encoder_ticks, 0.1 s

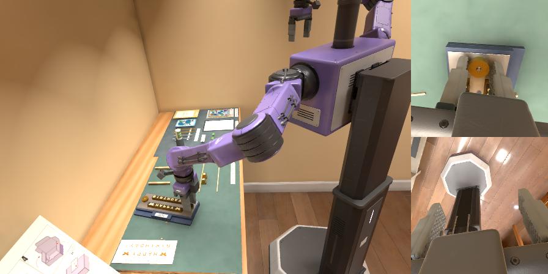R joints 152 50 66 110 -1 -127 101, 376 -196 498, 0 0 -100, 0 -100 0, 94. L joints 88 124 61 112 58 72 2, 208 575 57, 0 0 -100, -52 86 0, 30. Torso joints 828. Base. Camera -430 838 729, 75 -43 -50, -55 -83 -11
3777,2622,2794,3303,2034,602,3198,94,3048,3464,2737,3328,2713,2862,2071,30,828,0,0,2048

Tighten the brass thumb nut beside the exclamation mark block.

3777,2621,2794,3303,2034,603,3198,94,3114,3486,2705,3326,2670,2906,2417,30,828,0,0,2048
